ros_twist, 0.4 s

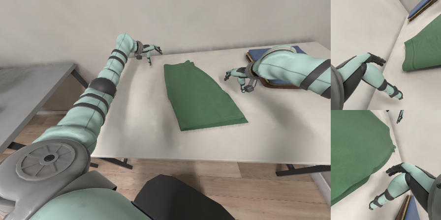R 678 -28 54, 22 -14 -97, 57 82 1, 81, tips 13 -11 103, 18 89 104, 3 90 105. L 742 440 73, 28 -13 -95, -87 37 -31, 81, tips 13 11 103, 18 -89 104, 3 -90 105. Base. Head 28 42. Camera 198 41 448, 46 35 -82, 45 -88 -12

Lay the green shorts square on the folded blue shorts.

right_twist: {linear: {x: 0.005, y: -0.068, z: -0.001}, angular: {x: 0.00, y: 0.00, z: -0.09}}
right_gripper: {position: 0.081}
right_thumb: {thumb_x: 0.000, thumb_y: 0.000, thumb_z: 0.000}
right_index: {index_x: 0.000, index_y: 0.000, index_z: 0.000}
right_middle: {middle_x: 0.000, middle_y: 0.000, middle_z: 0.000}
left_twist: {linear: {x: -0.001, y: -0.001, z: 0.001}, angular: {x: 0.00, y: 0.00, z: 0.00}}
left_gripper: {position: 0.081}
left_thumb: {thumb_x: 0.000, thumb_y: 0.000, thumb_z: 0.000}
left_index: {index_x: 0.000, index_y: 0.000, index_z: 0.000}
left_middle: {middle_x: 0.000, middle_y: 0.000, middle_z: 0.000}
cmd_vel: {linear: {x: -0.011, y: -0.010}, angular: {z: 0.114}}
head: {pan: 0.00, tilt: 0.00}
